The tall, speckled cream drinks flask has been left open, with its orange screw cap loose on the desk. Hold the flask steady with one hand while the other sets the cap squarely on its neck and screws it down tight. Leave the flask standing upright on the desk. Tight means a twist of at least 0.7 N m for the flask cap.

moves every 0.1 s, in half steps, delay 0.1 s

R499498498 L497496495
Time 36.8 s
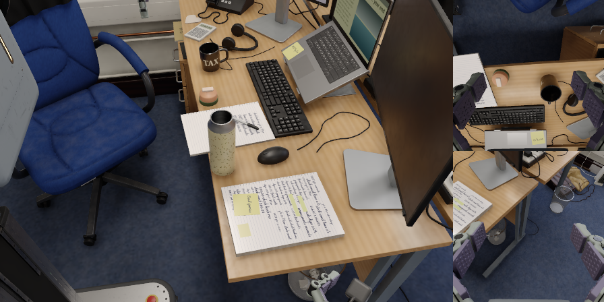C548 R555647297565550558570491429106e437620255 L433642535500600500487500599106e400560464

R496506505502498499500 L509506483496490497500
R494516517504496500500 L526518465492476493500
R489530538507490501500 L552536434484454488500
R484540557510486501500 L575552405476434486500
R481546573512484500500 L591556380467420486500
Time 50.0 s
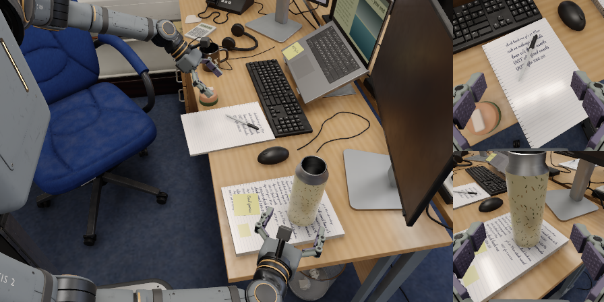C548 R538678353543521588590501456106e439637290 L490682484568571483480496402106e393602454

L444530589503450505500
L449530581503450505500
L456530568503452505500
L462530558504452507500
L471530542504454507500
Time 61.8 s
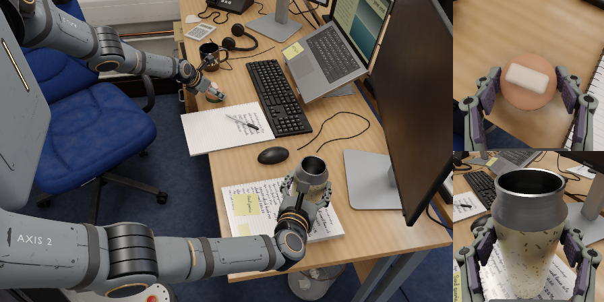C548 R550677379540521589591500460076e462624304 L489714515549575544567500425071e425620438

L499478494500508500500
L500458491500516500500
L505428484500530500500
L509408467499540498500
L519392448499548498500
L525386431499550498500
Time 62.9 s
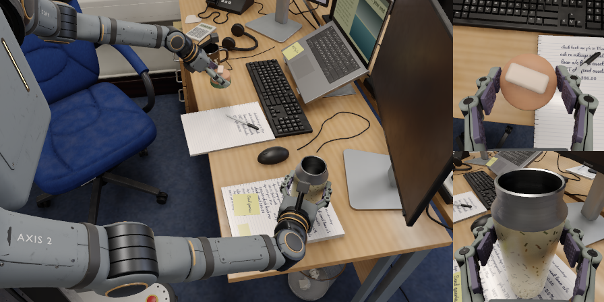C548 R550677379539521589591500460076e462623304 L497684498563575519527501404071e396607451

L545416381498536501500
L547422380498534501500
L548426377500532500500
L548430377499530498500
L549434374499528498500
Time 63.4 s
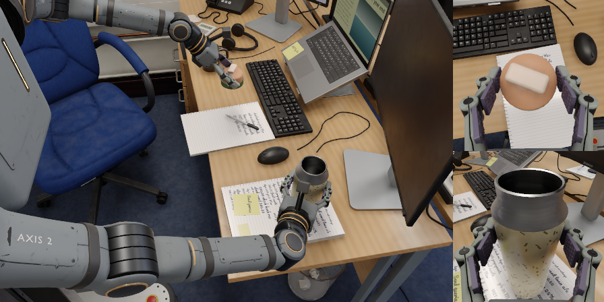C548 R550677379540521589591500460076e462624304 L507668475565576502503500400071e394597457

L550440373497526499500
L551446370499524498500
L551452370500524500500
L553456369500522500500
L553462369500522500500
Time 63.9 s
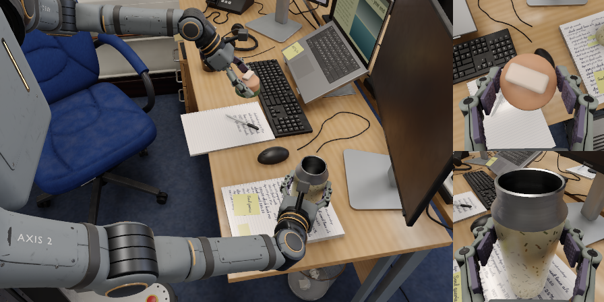C548 R550677379540521589591500460076e462624304 L516658452565576491487500401071e399607452

L554466367499520498500
L554472367499520498500
L554478367499520498500
L550484373500518500500
L545490383500516500500
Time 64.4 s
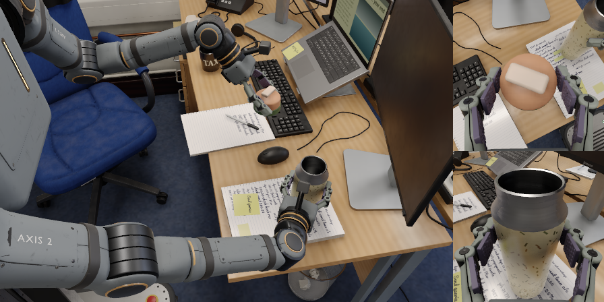C548 R550677379540521589591500460076e462624304 L529651423563575481471500404071e413627431

L533492408500512500500
L523494434500510500500
L512496464
hold
hold
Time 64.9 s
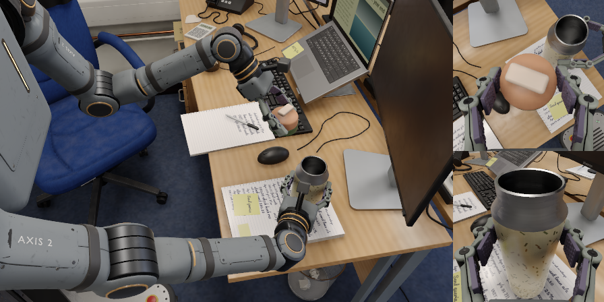C548 R550677379540521589591500460076e462624304 L536650406561576475462500407071e425634412

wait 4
L497498499
hold
hold
L509498479
L521498456
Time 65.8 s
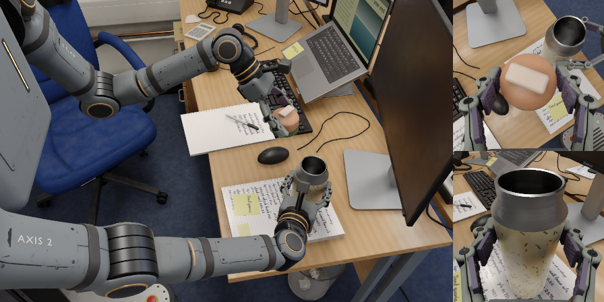C548 R550677379540521589591500460076e462624304 L536650405561576475462500407071e425634412

L536498429
L545498413
L549498404
L549500404
L544502416
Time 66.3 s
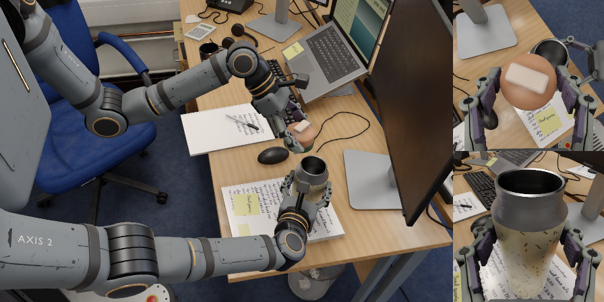C548 R550677379539521590591500460076e462624304 L545651391560576475462500407071e433635397

L534508430
L522512453
L510516474
L503516489
L500514496
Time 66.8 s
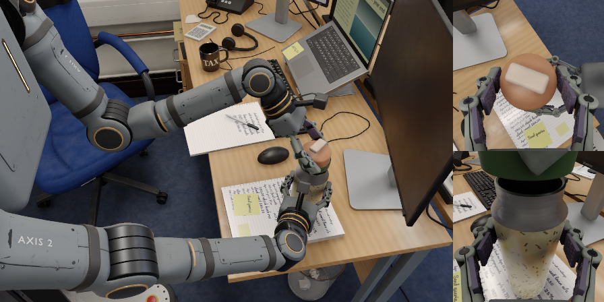C548 R550677379540521589591500460076e461624304 L551654380560576475462500407071e438632384

L497514499
L497514499
L497512499
L497512499
L497510499
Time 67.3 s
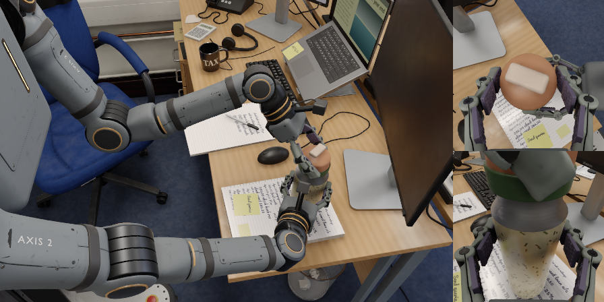C548 R550677379540521589591500460076e461624304 L551657379561576475462500407071e438633384

L497508499
hold
hold
hold
L497498499500500500514
hold
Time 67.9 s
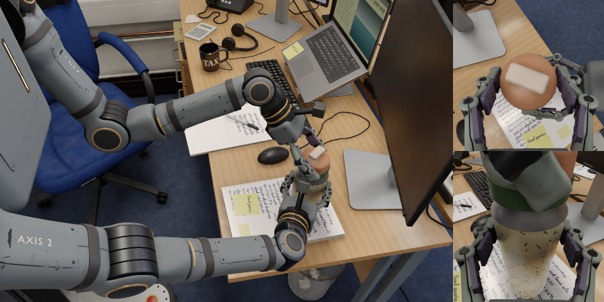C548 R550677379540521589591500460076e462624304 L551658379561576475462500407071e437633384

hold
hold
hold
hold
L497498499501500502500
L497500499504500511500
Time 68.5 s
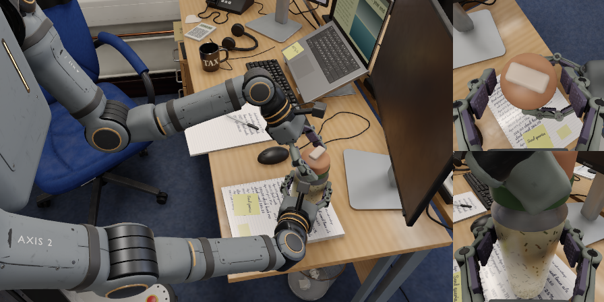C548 R550677379540521589591500460076e462624304 L551659379561576475462500407085e437633384

L497500499510500522500
L497502499517500539500
L496504497522500552500
L496502497525500561500
L496502500527500565500
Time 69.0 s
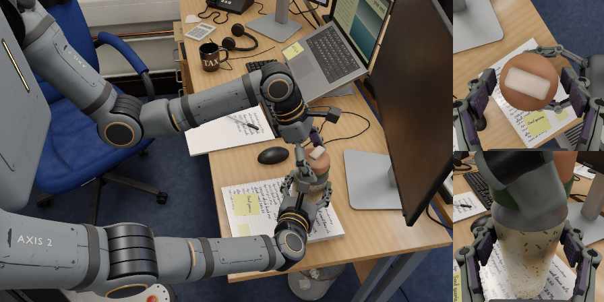C548 R550677379540521589591500459076e462624304 L551660379542589483462500408085e446628383

L494498501525500561500
L494498501523500554500
L494496501518500540500
L493496499514500529460
L493496499507500517460
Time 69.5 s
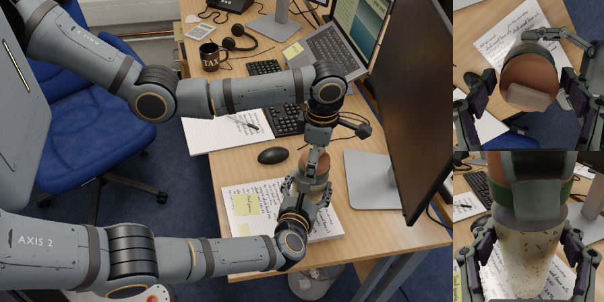C548 R550677379540521589591500460076e461624304 L551661380505600498462500408085e465610382

L495496498504500507460
L496496500501500502460
L496496500500500500460
L498496501499500498490
L497498499500500500490
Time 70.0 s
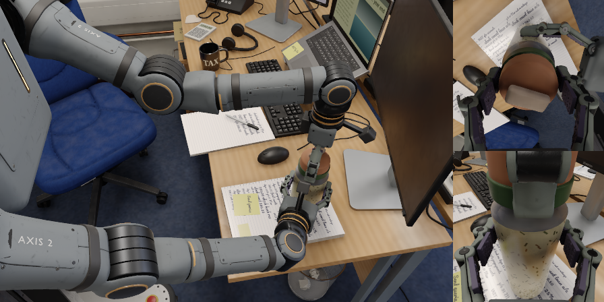C548 R550677379540521590591500460076e461624304 L551660380500600500462500407071e469604382

L497498499500500500490
L497500499500502500500
L496500500499518498500
L496500500499540498500
L496500500499566498500
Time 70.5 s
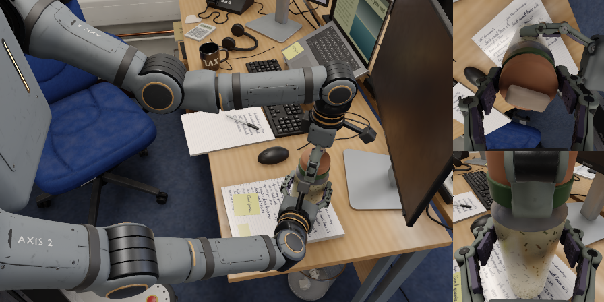C548 R550677379540521589591500459076e461624304 L551660380500600500458500409071e469604382

L497500499500584500500
L497502499500604500500
L497502499500620500500
L496502500499632498500
L496502500499636498500
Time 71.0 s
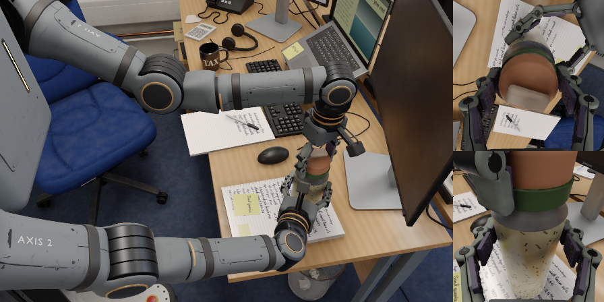C548 R550677379540521589591500459076e462624304 L551661379499600500411500454071e469604382

L496502500499636498500
L497502499500636500500
L497502499500636500500
L497502499500636500500
L498502501500636500500
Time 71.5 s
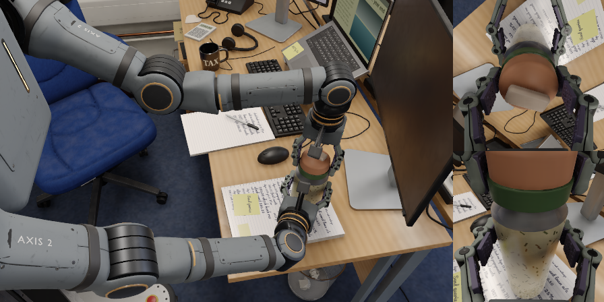C548 R550677379540521589591500459076e462624304 L551661379500600500411500547071e469604382

L498502501500636500500
L498502501500638500500
L497502499499638498500
L497502499499636498500
L497502499499636498500
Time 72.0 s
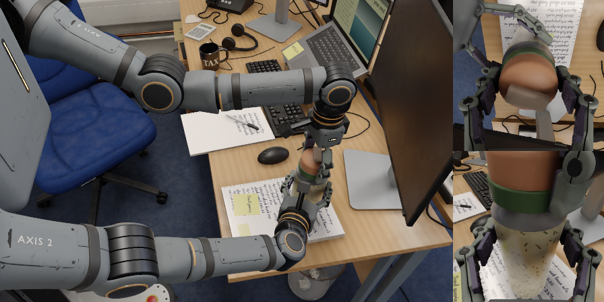C548 R550677379540521589591500459076e462624304 L551661380500600500488500599071e469604382

L497502499500636500500
L497502499500638500500
L497502499500636500500
L497502499499634498500
L497502499499622498500
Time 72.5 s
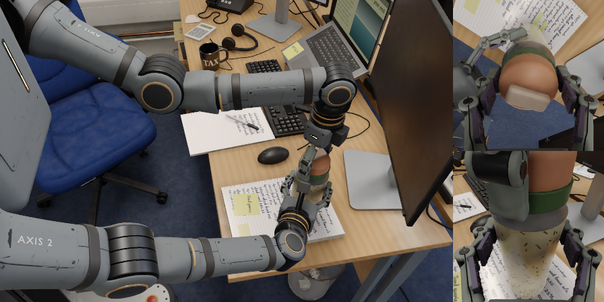C548 R550677379540521589591500459076e462624304 L551661380499600500567500574071e469604382

L497504499499608498500
L497504499500588500500
L497504499500572500500
L497504499500556500500
L497506499500546500500
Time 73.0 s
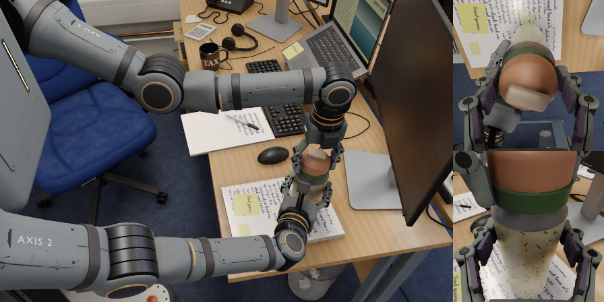C548 R550677379540521589591500459076e462624304 L551661380500600500600500506071e469604382

L496506500499538498500
L496506500500534500500
L497506499500530500500
L497506499500530500500
L496506497500526500500
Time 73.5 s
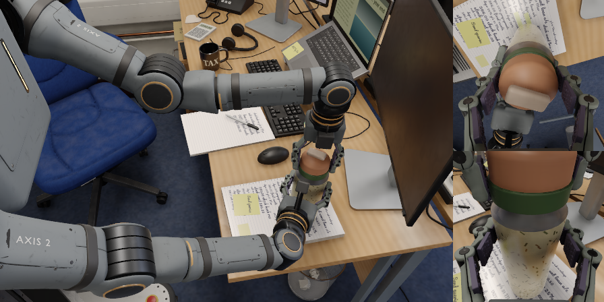C548 R550677379541521589591500458076e461624304 L551661380500600500599500485071e469604382

L496506497500520500500
L496506497500516500500
L497506499500516500500
L497506499500516500500
L496506497500516500500
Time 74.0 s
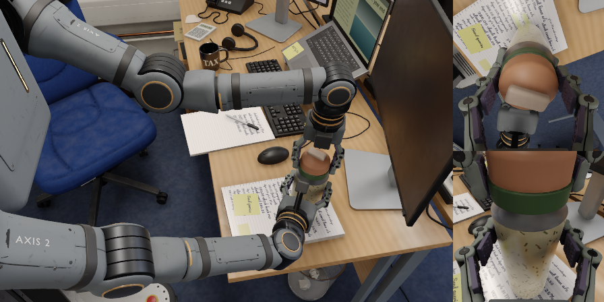C548 R550677379542521588590500457076e460624304 L551661380500600500597500475071e469604382

R497498499500500500500 L497498499500498500500
hold
hold
hold
hold
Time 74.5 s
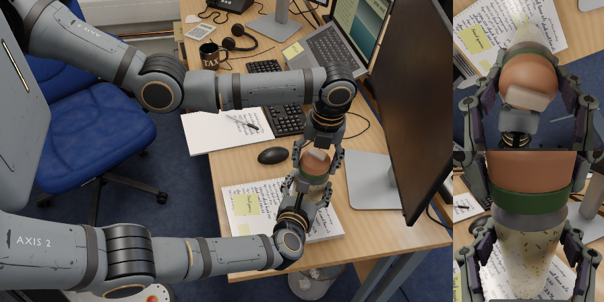C548 R550677379542521589590500457076e460624304 L551661380500600500597500474071e469604382

R497498499500502500530
L497498499
hold
R497496499
hold
hold
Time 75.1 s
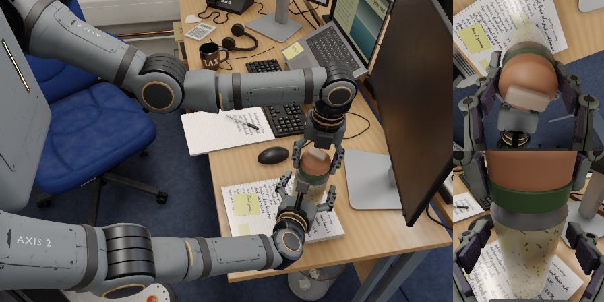C548 R551678379542521588590500457103e460624304 L551661380499600500597500475071e469604382

hold
hold
R493496488500498500500
R483494470500496500500
R471494440 L492494507
R457490412500500500500 L483482519
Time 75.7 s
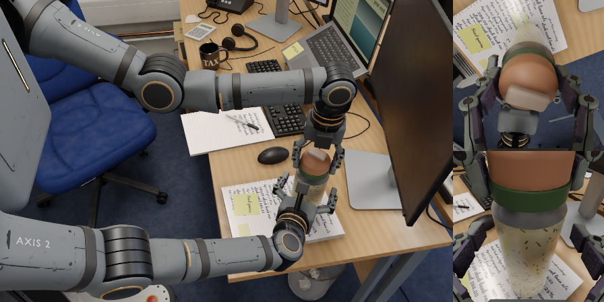C548 R550677378542521589590500457106e459626304 L551661380500600500597500475071e469604382

R447484390 L468474541
R441474379502502499500 L452468566
R444472387 L434474587
R455474411 L427482598
R469482441 L422490601
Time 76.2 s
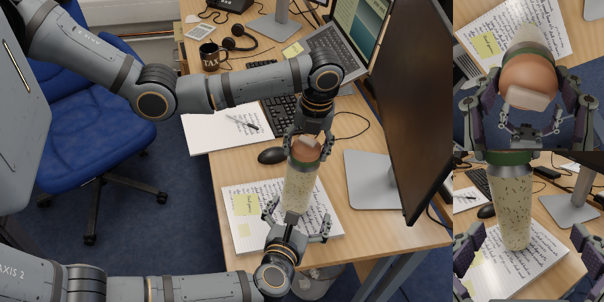C548 R541674357542521588590501457106e440637293 L545658389500600500597500475071e463612386

R483488470 L422496601
R493494488 L418502599
L416504595
L412506593
L408508590
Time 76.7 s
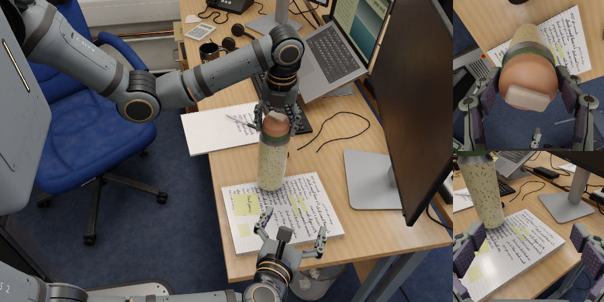C548 R537672350542521588590501457106e435638288 L529657409500600499597499475071e451624398

L407512587
L403516580
L404520570
L413522553
L431522536
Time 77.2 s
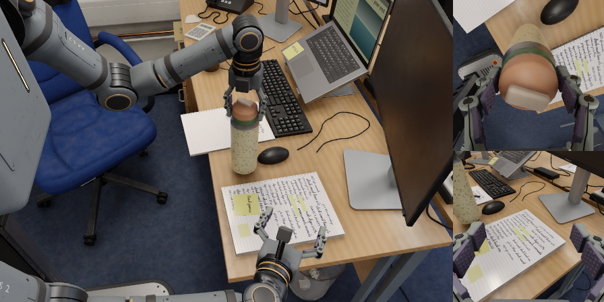C548 R537672350542521588590501457106e436638287 L510661426501600500597499475071e433630415

R498498497 L453522519
L474518507
L488510500
L495504498500500500535
L496500497
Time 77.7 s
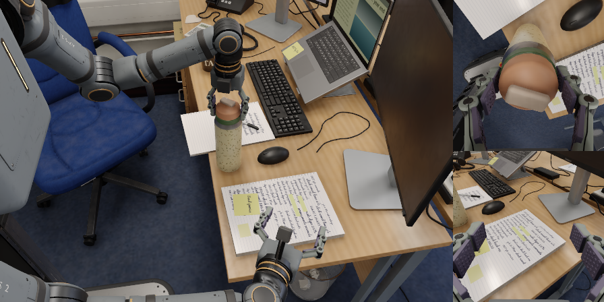C548 R537672350542521588590501457106e436638287 L501665431500600500597500475071e423630423

hold
hold
hold
hold
hold
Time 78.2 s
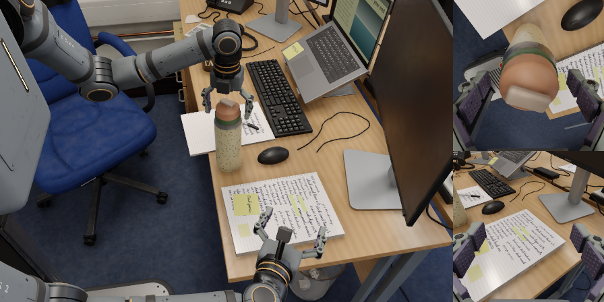C548 R537672350542521588590501457106e436638287 L501666431500600500597500475104e423630423

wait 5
R499500498
hold
hold
R499498498
hold
hold
L496480497503500496500
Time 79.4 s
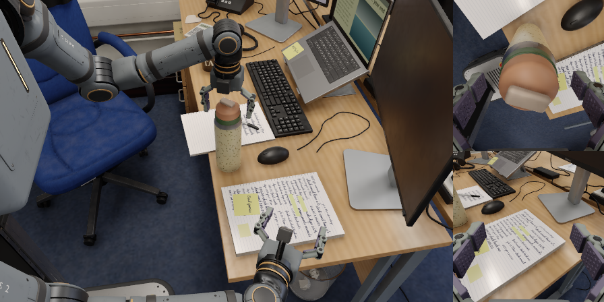C548 R537672350542521588590501457106e436638287 L501666431500600500597500475106e423630423

L494460497503500494500
L484436493508500482500
L474422490510500474500
L464410486513500470500
L459402484513500470500
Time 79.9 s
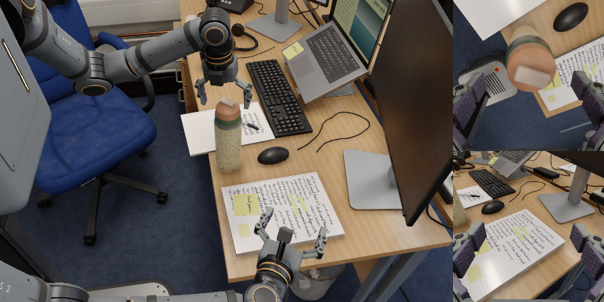C548 R538673350542520588590501457106e436638287 L499658430508600504597493475106e418629427

L460398481510500474500
L461400480509500479500
L468416484506500485500
L477436488503500489500
L484462493
